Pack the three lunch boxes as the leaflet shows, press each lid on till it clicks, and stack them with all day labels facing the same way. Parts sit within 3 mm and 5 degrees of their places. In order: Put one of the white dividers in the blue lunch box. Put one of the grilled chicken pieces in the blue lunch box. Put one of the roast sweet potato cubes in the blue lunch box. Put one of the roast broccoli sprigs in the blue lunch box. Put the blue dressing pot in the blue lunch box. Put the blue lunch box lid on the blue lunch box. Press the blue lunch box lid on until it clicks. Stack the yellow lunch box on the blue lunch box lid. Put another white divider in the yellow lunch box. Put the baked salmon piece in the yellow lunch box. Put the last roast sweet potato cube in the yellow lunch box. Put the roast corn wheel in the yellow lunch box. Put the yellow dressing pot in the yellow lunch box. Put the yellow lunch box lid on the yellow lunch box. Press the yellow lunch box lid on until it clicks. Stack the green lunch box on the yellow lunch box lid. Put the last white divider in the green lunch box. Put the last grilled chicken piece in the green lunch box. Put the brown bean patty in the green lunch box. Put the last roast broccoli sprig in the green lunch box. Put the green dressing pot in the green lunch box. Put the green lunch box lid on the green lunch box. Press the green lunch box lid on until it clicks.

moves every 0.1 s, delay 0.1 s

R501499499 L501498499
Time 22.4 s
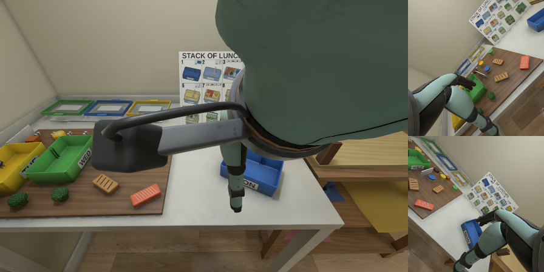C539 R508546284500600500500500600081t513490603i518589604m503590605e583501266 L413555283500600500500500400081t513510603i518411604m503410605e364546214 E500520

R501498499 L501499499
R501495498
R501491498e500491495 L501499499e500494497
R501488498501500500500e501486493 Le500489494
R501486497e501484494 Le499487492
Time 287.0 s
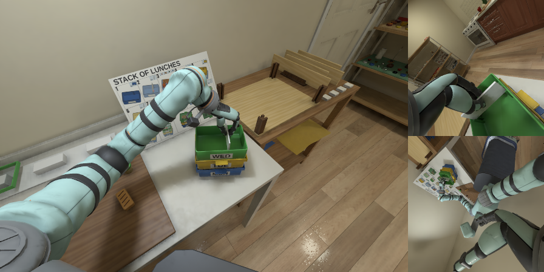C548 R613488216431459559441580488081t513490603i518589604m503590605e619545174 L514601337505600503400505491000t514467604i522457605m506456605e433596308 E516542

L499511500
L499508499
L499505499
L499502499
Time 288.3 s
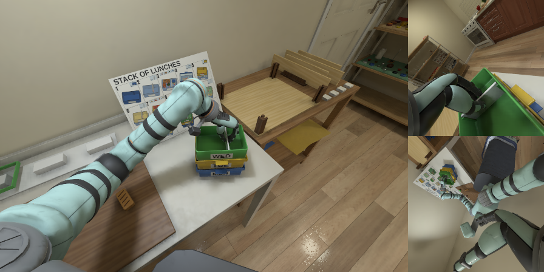C548 R613488216431459559442580488081t513490603i518589604m503590605e619545174 L514608337505600503400505492003t513470605i521455606m506454606e433600305 E516542

Lt500506500i500493500m500494500
Lt499503500i499494500
hold
hold
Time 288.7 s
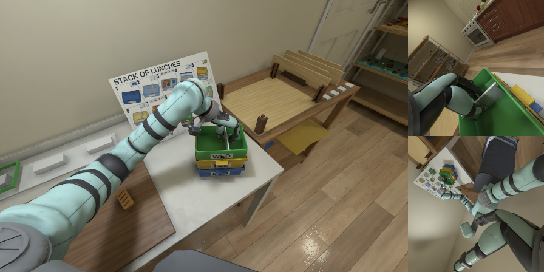C548 R613488216431459559442580488081t513490603i518589604m503590605e619545174 L514608337505600503400505492014t513475605i521448606m506448605e433600305 E516542

Li499500500
L499498500
L499491500
L498483499
L498477499
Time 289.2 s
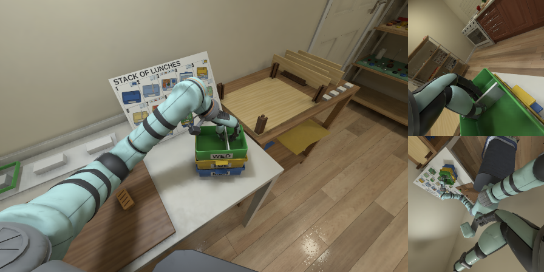C548 R613488216431459559442580488081t513490603i518589604m503590605e619545174 L514607338505600503400505492015t513474605i520447606m506447606e433599306 E516542

L499474499e503486509
L499476499e504488508
L499481499
L499489500
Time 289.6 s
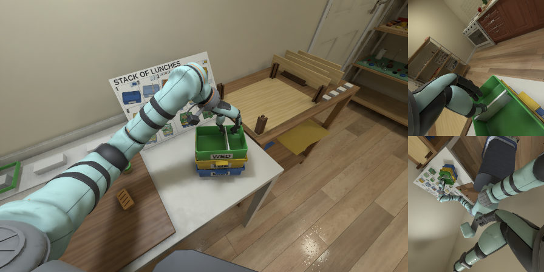C548 R613489216431459559442580488081t513490603i518589604m503590605e619545174 L514597337505600503400505492015t513474605i520447606m506447606e434593309 E516542

L498495500
hold
hold
B500500501
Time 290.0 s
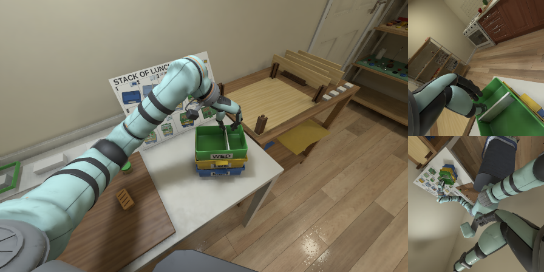C548 R613488216431459559442580488081t513490603i518589604m503590605e619545174 L514594337505600503400505491015t513474605i520447606m506447606e434591311 E516542

B500500509
B499499523
L499499500 B499499538
B499499551
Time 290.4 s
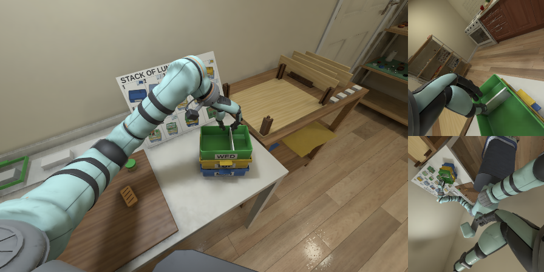C548 R613488216431459559441580488081t513490603i518589604m503590605e618545172 L514594338505600503400505491015t513474605i520447606m506447606e435591312 E516542

B499499561
B499498567
B498498568
B498499565
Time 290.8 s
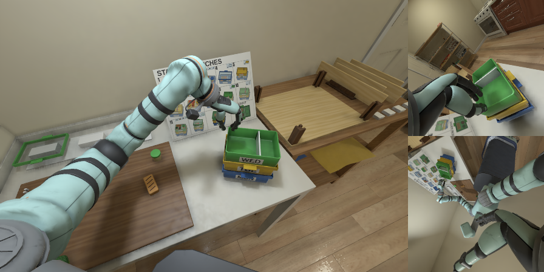C548 R613488216431459559442580487081t513490603i518589604m503590605e618545170 L514594338505600503400505491015t513474605i520447606m506447606e436591312 E516542

B499499557
B499499546
B499499532
B500500517
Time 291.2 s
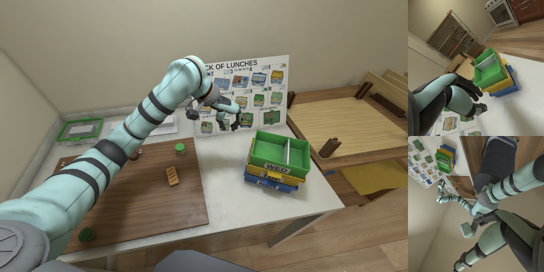C548 R613488216431459559442580487081t513490603i518589604m503590605e619545172 L514594337505600503400505491015t513474605i520447606m506447606e435591311 E516542

hold
hold
L491499496500499501500 B500500500
L482502493500497501500t500505500i500495500m500494500
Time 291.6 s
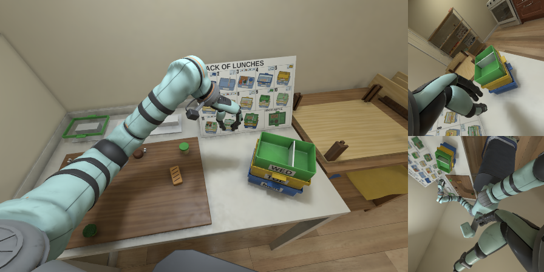C548 R613488216431459559441580488081t513490603i518589604m503590605e619545174 L514594337505600503400505491015t513474605i520447606m506447606e434591310 E516542

L473512490499495502500t500511500i500489500m500489500
L467522487499495503500t500515500i500485500m500485500
L463528485498494504500e469518478
L462530485498494504500
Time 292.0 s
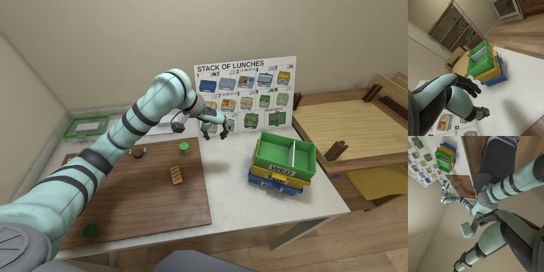C548 R613488216431459559442580488081t513490603i518589604m503590605e619545174 L502602333501600503401501484037t513485605i520436606m506435606e423595306 E516542

L462531485498494504500
L462531485498494504500
L462530485498494504500e471514466
L463529486498494504500
